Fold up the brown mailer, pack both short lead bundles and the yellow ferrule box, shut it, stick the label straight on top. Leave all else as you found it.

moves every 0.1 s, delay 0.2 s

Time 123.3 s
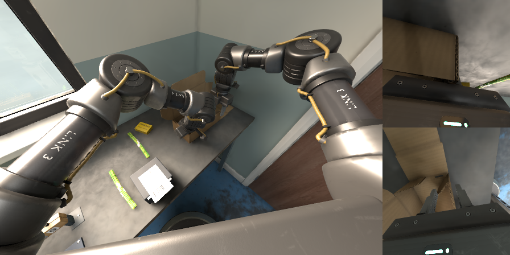C549 R537619385499600500571500429044e573531339 L486635356468589533427499432009e462539317 E491549

R511496511500465500493 L491499488e496493500
R510498511501463500500 L488499477
R509502511501464500495 L484500472
R509506511501466500500e496506502 L483500470
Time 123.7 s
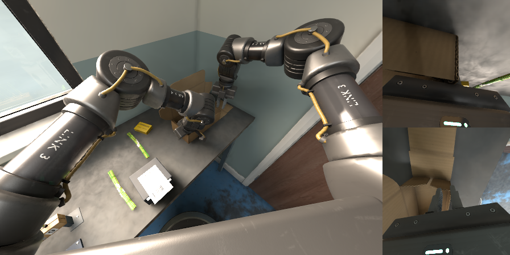C549 R541616389499600499594500467019e571528337 L484634352467588535427500431009e460536316 E491549

R509510511500468500496e496513503 L485500470
R510512511500469500500e496516504 L485500471e495489499
R510514511500469500500e495516504 L485500471e500486497
R509514510501469500500e495516503 L486500475e500489498
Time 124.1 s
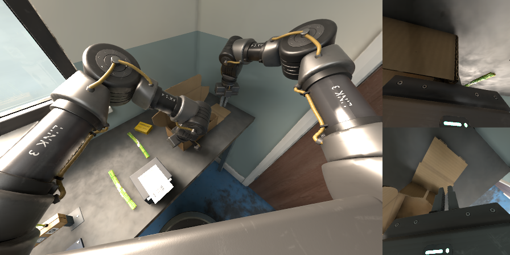C549 R545618393499600499599501513009e569532338 L478634340467588535427500432009e456533317 E491549

R509515509501471500491e494517503 L490501481
R508516510500471500500e492516503 L495506491
R508520510500472500500e490519503 L498510497
R505525506500480500500e493524504 L500511499
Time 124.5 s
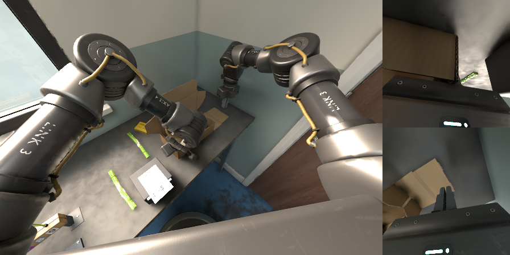C549 R549624397499600500585501552000e567538340 L473634331467588535427500432009e455531317 E491549

R502528503501488500500e497526501
R500520501
R500508501500498500500
R500501501
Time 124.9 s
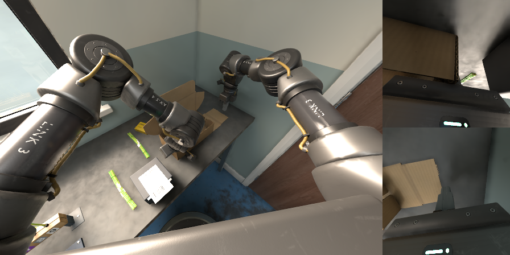C549 R551634400499600500569501572000e565547341 L473635332468589533427500431009e453531317 E491549

hold
hold
hold
hold
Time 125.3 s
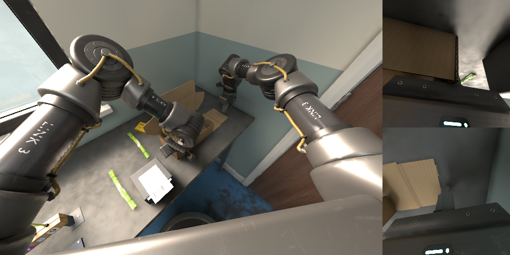C549 R551635400499600500569501573000e564548341 L473635332468589533427500431009e453531317 E491549

hold
R500499500
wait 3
R499507502
R498512504500501499500
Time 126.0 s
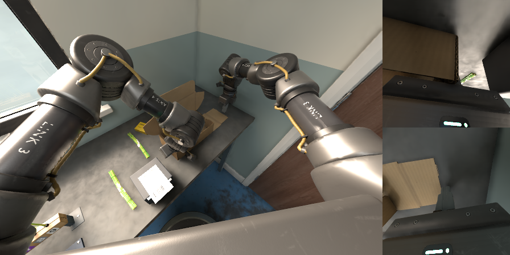C549 R551634400499600500569501573000e564547341 L473635332468589533427500431009e453531317 E491549

R497512502
R496506500
R497502498
R497500497500500501500 L500509499
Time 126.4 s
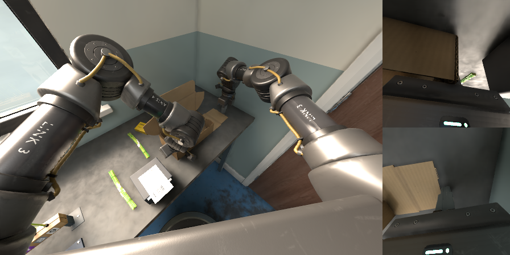C549 R550638400500600500569500572000e562550341 L473635332468589533427500431009e454531317 E491549

R498497498503500504500
R498493498507500507500
R497489498509499511500
R495487497510499513500
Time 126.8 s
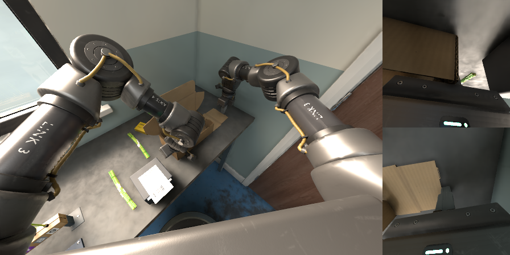C549 R549637399496600505570499572000e571547340 L473635331468589533427500431009e454531317 E491549

R493487496509499515500
R492487495506499516500
R492487494502499515500
R491488492498499513500
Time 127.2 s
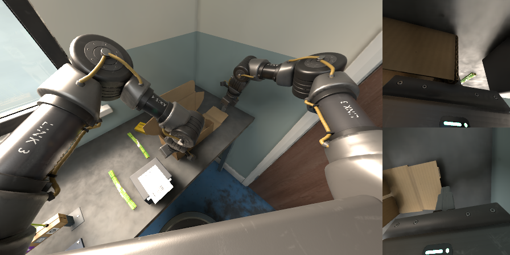C549 R548632399478596517569503572000e592545336 L473635331468589533427500431009e453531317 E491549

R489491491494500511500
R488493490492500510500
R483495489490500510500
R478497487490500509500
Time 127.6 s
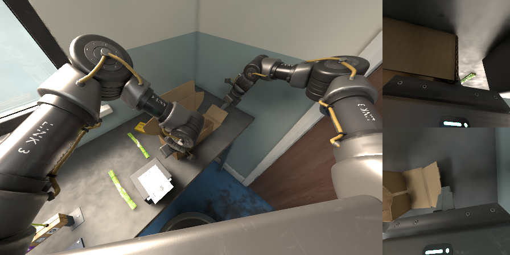C549 R545627396464592513568517571000e598545334 L473635331468589533427500431009e453531317 E491549

R476496486491499508500
R476493484494499507516
R479487484497499505500
R479480486500499503536
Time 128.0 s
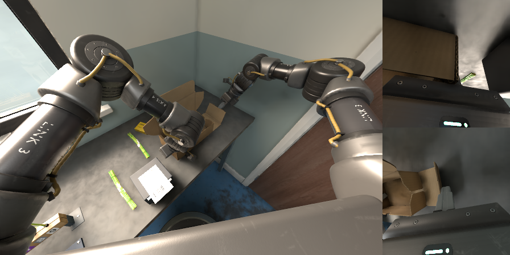C549 R537624391454589503566532569000e597547334 L473635331468589533428500431009e454531317 E491549

R480479488501500502500
R479483487502500502527
R478491484502501503500
R477497483503501504521
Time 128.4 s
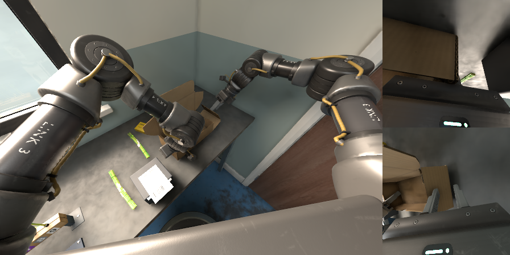C549 R529617385451587504564533569049e600544333 L473635331468589533428500430009e454531318 E491549

R477502484504501505500
R479505485504501505494
R481506485504501505500
R482505485504501504479
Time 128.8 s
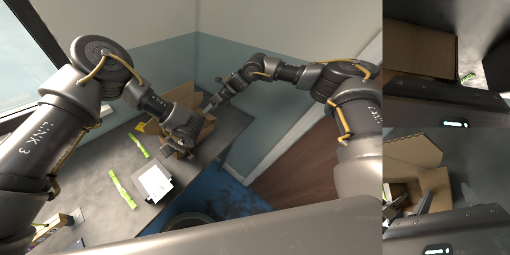C549 R520616378446584509563533570070e603547332 L473635331468589533428500431009e453531318 E491549

R486505488503501503500
R489505490
R494503494501500501500
hold
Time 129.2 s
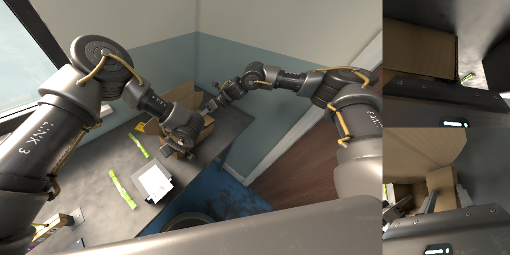C549 R514618373443581513563533571049e605551331 L473635331468589533428500431009e453531318 E491549

hold
hold
R500502501
hold
hold
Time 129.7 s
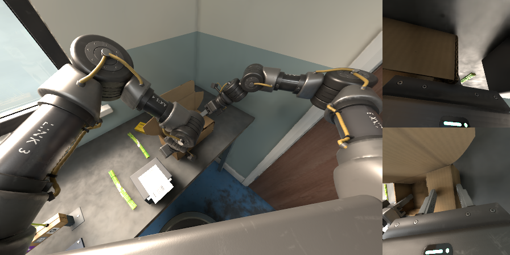C549 R514618372442581513562533571049e606551331 L473635331468589533428500431009e453531318 E491549

R498508501501500498500
R496514500503500496500
R496518500505501494500
R498517501507502493496
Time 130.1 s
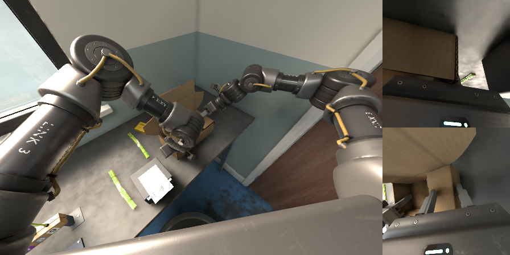C549 R513620372444582515563530572049e604552332 L473635332468589533428500431009e453531318 E491549

R500517501507503492500
R501515501508503492488
R502515501507503492500
R501515500505502493490e490499505
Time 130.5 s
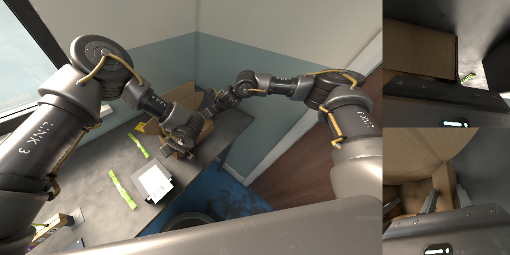C549 R513626372454585526568515571039e601553333 L473635331468589533428500431009e453531318 E491549

R502513503504502494488
R502510502503501496490
R504509504502501497488
R505508505502501497490
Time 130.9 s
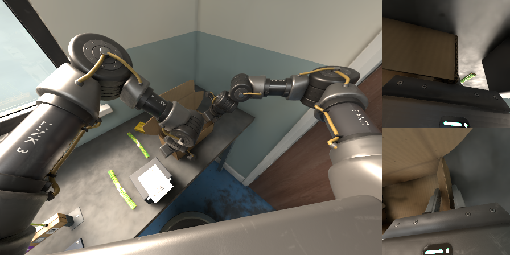C549 R515629373462586534571504570025e598552334 L473635331468589533428500431009e453531318 E491549

R504507504501500498490
R502506503500500499492
R501506502
R501507501
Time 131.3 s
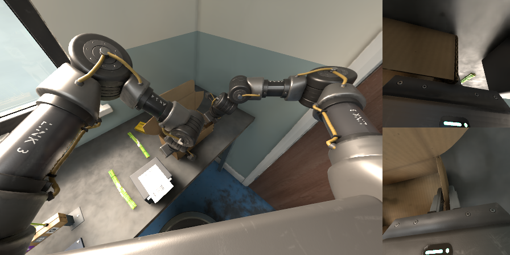C549 R516630375465586536572500570012e598552335 L473635332469589533428500431009e453531318 E491549

R501510501
R501514501499500499497
R501516501499500499497
R500516501499500499497
